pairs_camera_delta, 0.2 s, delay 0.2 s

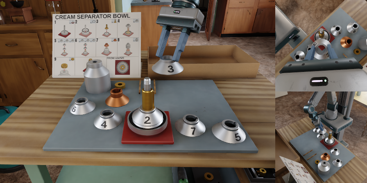R 82 -100 527, -30 95 11, -75 -31 59, 43. Base. Camera 393, -3 -87 -50

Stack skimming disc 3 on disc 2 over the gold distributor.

position x=-54 y=+27 z=-48 rotation rx=+0.3 ry=+7.9 rz=+4.4 grip=-10 | base forward=+0 left=+0 turn_left=+0.0
